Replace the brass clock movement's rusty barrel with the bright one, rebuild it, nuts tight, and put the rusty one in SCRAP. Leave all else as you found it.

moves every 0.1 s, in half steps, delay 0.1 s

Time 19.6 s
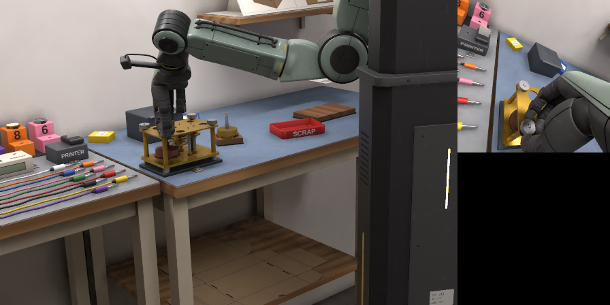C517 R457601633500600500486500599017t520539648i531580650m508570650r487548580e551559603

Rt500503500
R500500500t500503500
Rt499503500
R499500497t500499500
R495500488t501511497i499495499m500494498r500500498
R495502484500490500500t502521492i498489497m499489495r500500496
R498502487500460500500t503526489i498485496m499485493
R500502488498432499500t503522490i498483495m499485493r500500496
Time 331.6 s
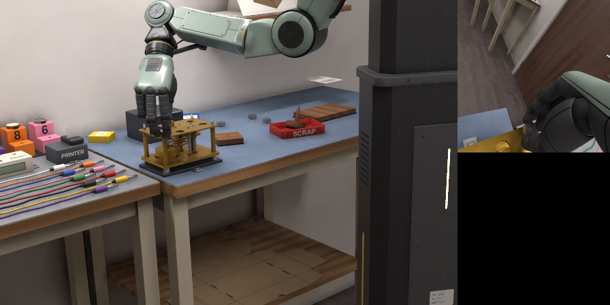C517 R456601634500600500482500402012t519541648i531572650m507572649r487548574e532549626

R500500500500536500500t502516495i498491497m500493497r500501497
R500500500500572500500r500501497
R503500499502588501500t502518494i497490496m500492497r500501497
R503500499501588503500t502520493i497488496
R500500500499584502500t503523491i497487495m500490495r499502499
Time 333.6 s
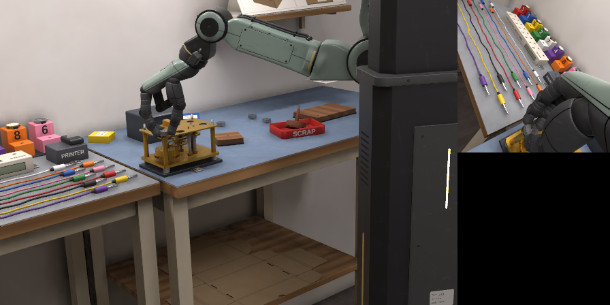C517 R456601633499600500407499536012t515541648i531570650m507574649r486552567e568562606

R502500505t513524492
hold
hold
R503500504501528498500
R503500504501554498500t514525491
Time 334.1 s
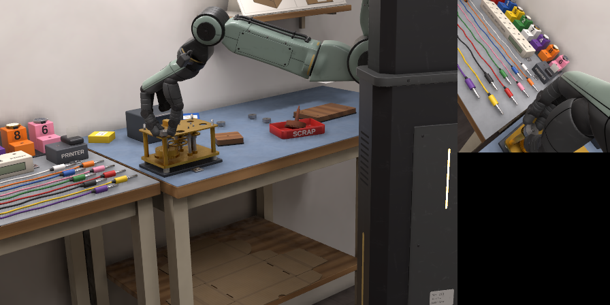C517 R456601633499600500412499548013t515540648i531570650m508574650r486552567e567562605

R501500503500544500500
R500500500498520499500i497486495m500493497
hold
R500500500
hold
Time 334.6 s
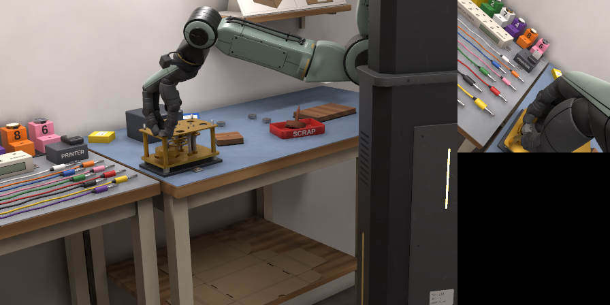C517 R456601633499600500430500571011t521541648i532571650m507571649r486552567e565562605

R500500500501520498500
R498502499501548498500
R498502499500566500500
R500502500500576500500
R501500503499576497500m500488495
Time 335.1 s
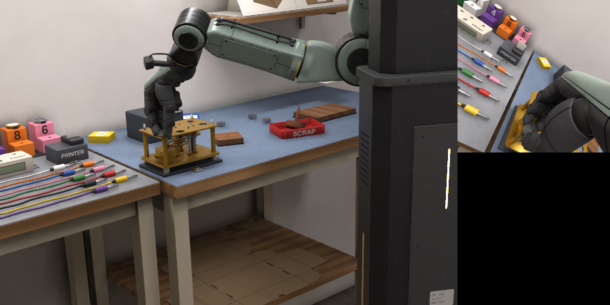C517 R456601633499600500454499589012t518541648i532570650m507573649r486552567e558561604

R503500504499550497500
Rt503522492m499484494
hold
hold
R510502503499540497500
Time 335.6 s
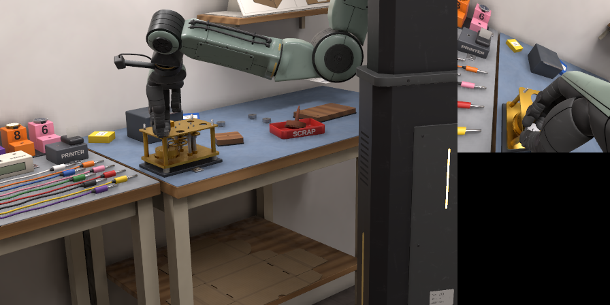C517 R455601633499600500488500599009t524543648i531566649m507575650r486552567e548558603

R510502503498576499500t502522492i498492497m500483493
R510502503499560497500
R514502499499526497500t496516494m500481492
hold
R514504496t496517493i499497498
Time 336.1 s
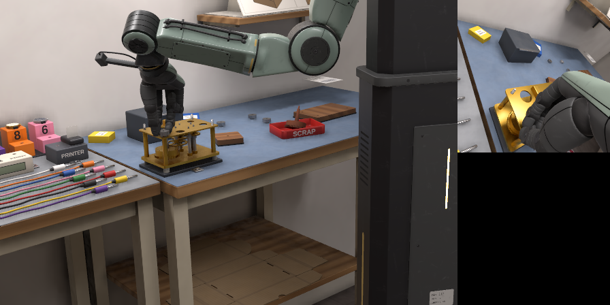C517 R454600634499600501526500597004t527546647i530563648m508576650r486552567e537554603

Rt496515495i499497499m499484493
Rt498506498i499499499m499493497
Rt501500500i500499500m499500500
Rt501500500i500501500m500501500
Rt500499500
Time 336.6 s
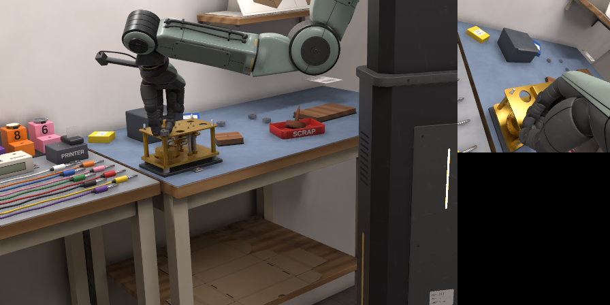C517 R454600633498600501526500597006t527545648i530564648m508577651r486552567e537554603

hold
R510506499497498496500t499498500i500501500m500501500
Rt497493500i500508500m500505499r500499502
R510504499499500497500t493486501i501516501m500509499r501497507
R509488500t492482500i501520500m500508499r501497508
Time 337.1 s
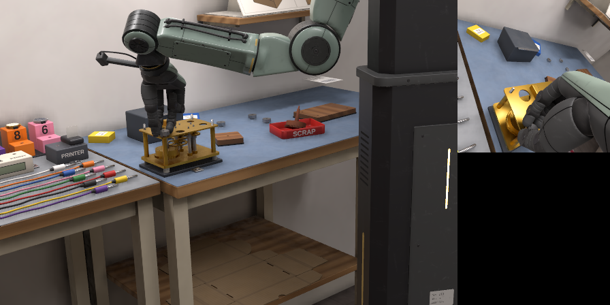C517 R455600633499600500526500597013t527542648i531569648m508580651r486552568e537554603

R504468502t495489501i499517501m500504500r500498508
R502464517500490500500t498497500i499505501m500499500r500499505
R506472540500480500500i499498501r500500503
R512478570498464499500i500495500r500500502
R513476596498450499500
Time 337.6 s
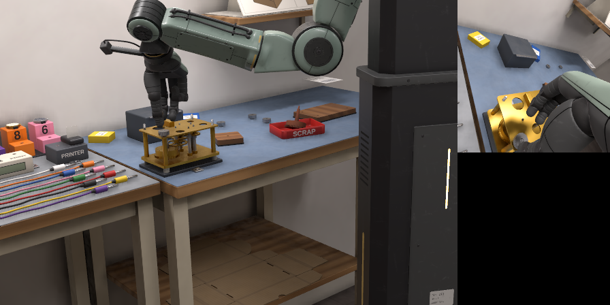C517 R456594637500600500519500598040t520527648i531587650m509586650r487548578e539555604

R517480610500446500500i500499500
R519484611502446501500
R522492610502446501500
R525502609502450501500
R529514609501454503500
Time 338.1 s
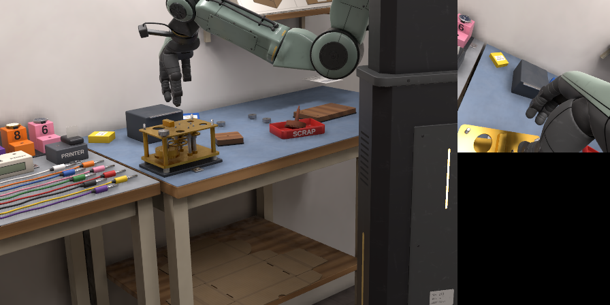C517 R461589666501600499469501595038t520528648i531585650m509585650r486548580e551559612

R533528610501458503500
R539540608502460501500
R540544606502460501500
R538546605501460503500
R536542602501460503500
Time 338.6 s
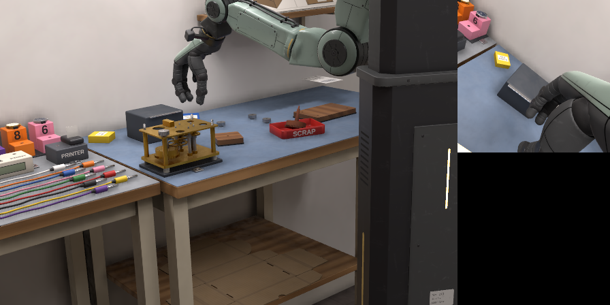C517 R470597696501600499434501575038t520528648i531585650m509585650r486548580e556559621

R535538599501460503500
R531534592502460501500
R528530586502460501500
R527526581502462501500
R522520572502466501500
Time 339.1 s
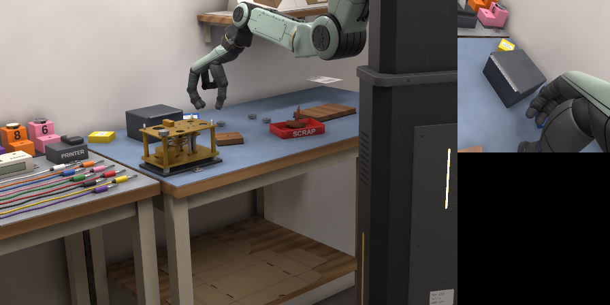C517 R479607722500600500410500544038t520528648i531585650m509585650r486548580e554552640

R518518562500470500500
R517514553500472500500
R515510543502478501500
R510506531502486501500
hold
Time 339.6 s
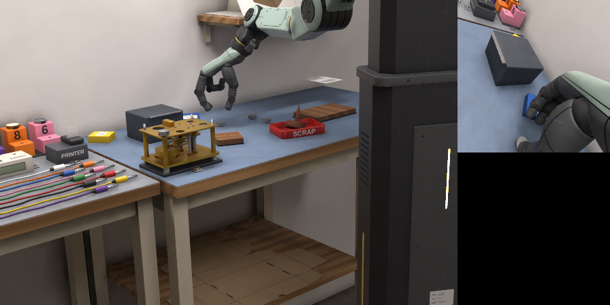C517 R485612739500600500401500517038t520528648i531585650m509585650r486548580e551540661

hold
hold
R500500500
R502510501
R505528503
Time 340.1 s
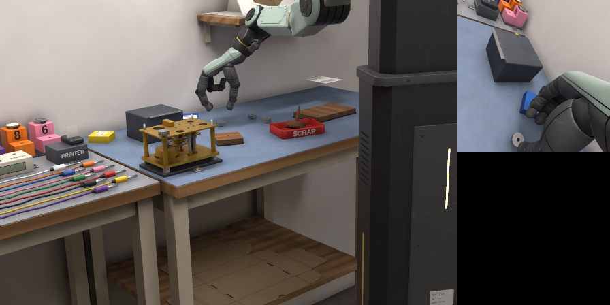C517 R485613740500600500401500515038t520528648i531585650m509585650r486548580e550538664

R506538501t500501500i500499500m500498500
R504536500t500504500i500498500m500497500
R500532500t500500501i500499500m500499500
R499528502t500501500i500499500m500499500
R500520500500498500500t500507499i500496500m500495499r500500498
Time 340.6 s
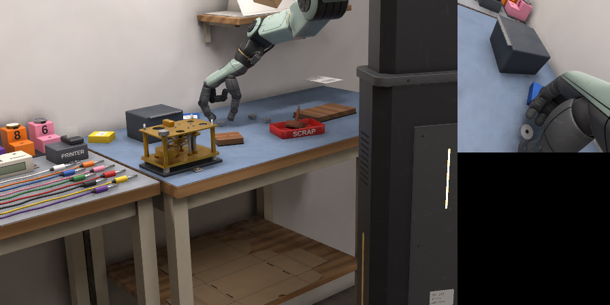C517 R486621741500600500401500515034t520530649i531583650m508583650r486548580e549535667

Rt500503500i500498500m500497500r500500501
R500500500t500504500i500495500m500495500r500500501
Rt500502500i500495500m500496500r500500501
Rt500504500i500495500m500495500
Ri500495500m500495500
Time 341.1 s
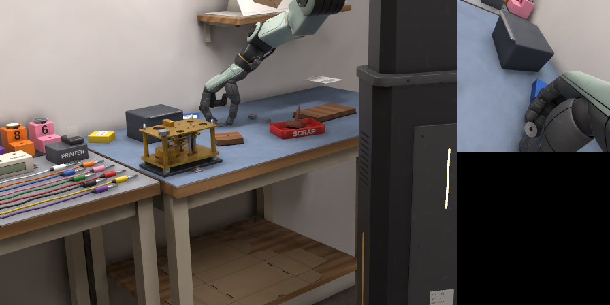C517 R486624741500600500401500514024t520534648i531578650m508577650r487548580e549533669

Rt499503500i500495500m500495500
Rt499504500i500495500m500495500
Rt500501500i500499500m500499500
R500502500t501508498i499497499m499497499r500500498
Rt502515496i499494498m499494497r500500496
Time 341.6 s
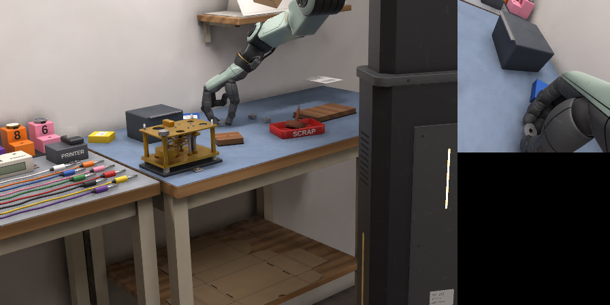C517 R486624741500600500401500514017t519536649i531573650m509572650r487548580e549533669

Rt502519494i498491497m499492496
Rr500500496
R499492497t502518494i498489496m500491496r500500497
R499476490500498500500r500500497
R495466477500494500500t501517495r500501497
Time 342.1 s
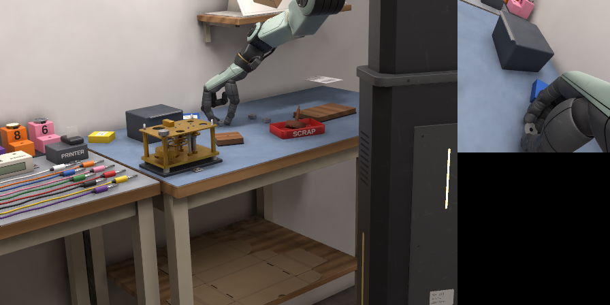C517 R486623740500600500401500514013t520539648i530573650m508571649r487548574e549533668

R491464454500488500500r500501497
R486464433500482500500
R483462415500478500500t500518494r500501497
R478458406498474499500
R476454398498466499500
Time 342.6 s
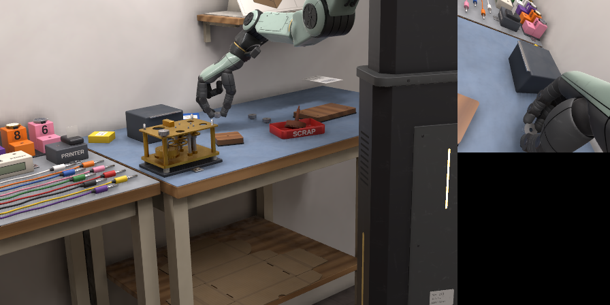C517 R483613726500600501400500501013t520539648i531572650m508570649r486550570e552545654

R474450390498456499500m499492497r500502499
R472450384498448499500
R471450386497442501500
R470454388497444501500
R471460391496452498500
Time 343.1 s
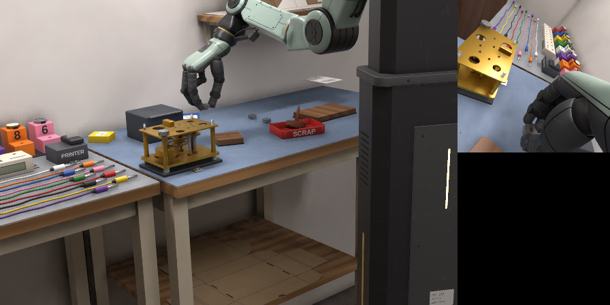C517 R476600696500600501409500459013t520539648i531572650m507570649r486552568e551551642

R476474402496468498500
R481488421497484501500
R488502450497494501500
R494514474
R497512489
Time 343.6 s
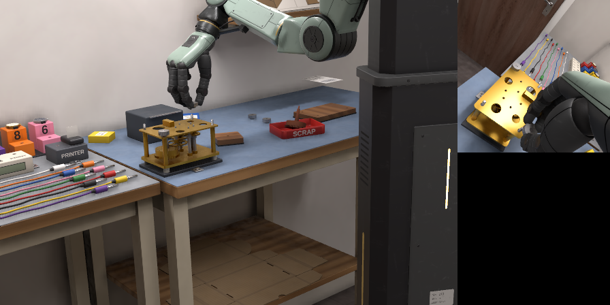C517 R470594673500600501422501438013t520539648i531572650m507570650r486552568e549553634

hold
hold
R500502500
R498504499t499518495
R498506499
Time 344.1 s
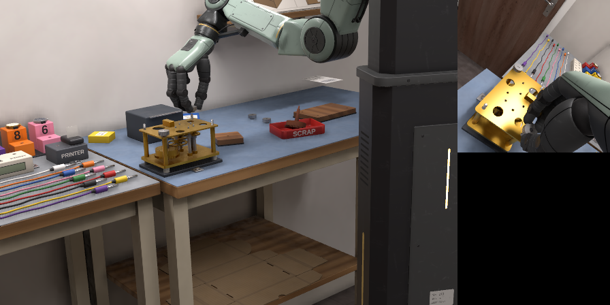C517 R470596671500600500422500438013t520539648i531572650m507570650r486552568e549554633

R498504499
hold
R501502498
R503502499
R503502499
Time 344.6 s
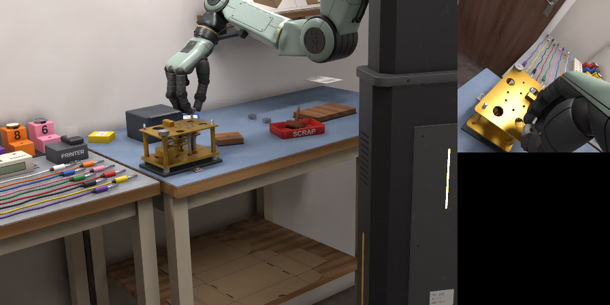C517 R469597671500600500422500437013t519539649i531572650m507570650r486552568e549554633

R502502501
R501502503
R501502503
R499502502
hold
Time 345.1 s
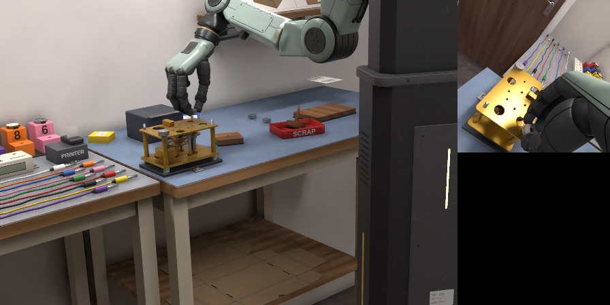C517 R470598671500600500422500437013t519539649i531572650m507570650r486552568e549554633

R500502500
hold
R500504500
hold
hold
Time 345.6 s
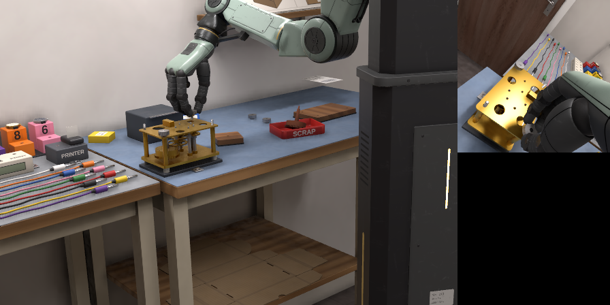C517 R470599671500600500422500438013t519539649i531572650m507570650r486552568e549554633

hold
R500504500
R500508500
hold
R500502500
R500500500
